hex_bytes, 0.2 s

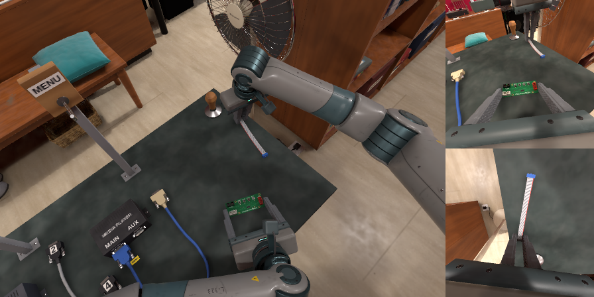R 3 658 490, -10 98 19, -89 1 -46, 16. L 10 660 196, -21 64 74, 96 0 27, 99. Camera 678, -7 86 50, 100 8 0

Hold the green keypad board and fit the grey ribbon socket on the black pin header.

8288277777BD8016D4FF7800800800800800800413
